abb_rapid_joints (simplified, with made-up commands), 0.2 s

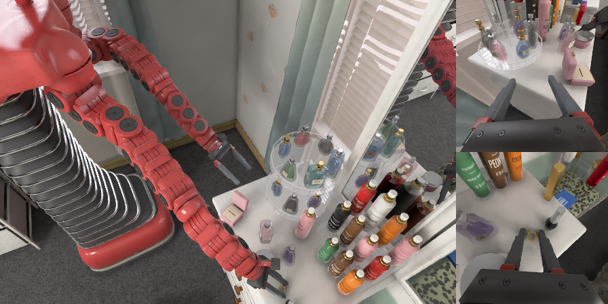R joints 56 27 10 -1 -147 15 -47, 441 -857 780, 48 -47 -74, -71 -71 0, 28. L joints -11 32 -31 -9 89 2 104, 521 -467 827, 38 -76 -52, -88 -47 5, 70. Torso joints 580. Camera 194 -988 1726, 29 55 -78, 88 -47 -1
T_ROB_R: MoveAbsJ [56.2,27.1,9.9,-0.9,-146.9,14.9,-46.8], v10, fine, tool0;
T_ROB_R: g_MoveTo 27.8;
T_ROB_L: MoveAbsJ [-10.8,31.7,-31.0,-8.6,88.6,1.9,103.5], v10, fine, tool0;
T_ROB_L: g_MoveTo 70.4;
Set_torso [579.6];

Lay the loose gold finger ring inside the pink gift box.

T_ROB_R: MoveAbsJ [55.8,27.0,10.2,-0.8,-146.7,15.0,-46.9], v10, fine, tool0;
T_ROB_R: g_MoveTo 15.7;
T_ROB_L: MoveAbsJ [-10.9,31.7,-31.0,-8.6,88.6,1.9,103.5], v10, fine, tool0;
